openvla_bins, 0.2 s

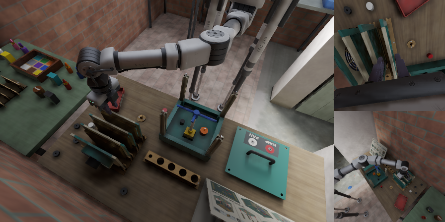R -217 -13 638, -3 54 84, 44 -75 50, 28. Base. Camera 748, 3 -54 -84

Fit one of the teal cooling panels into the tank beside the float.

128 138 145 128 128 128 64 128 128 128
